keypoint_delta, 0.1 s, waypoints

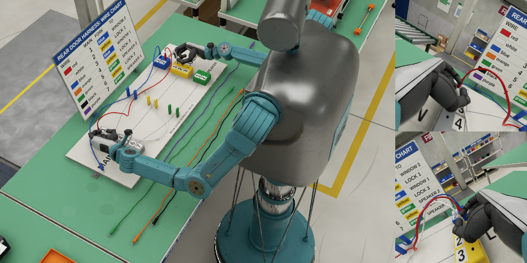R -105 1377 1555, -83 34 -43, -46 -1 89, 0, tips 18 34 107, 19 55 108, 6 43 74. L -358 1375 1162, -6 34 94, 100 1 6, 5, tips 18 -32 107, 18 -62 108, 6 -43 74. Base. Camera 1443, -1 77 64, 100 1 0

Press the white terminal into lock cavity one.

R500507498500500499500500499t502519489i504485489m500500498 L500499501504502499495502498t502500500i500500500m500500500 B499500500
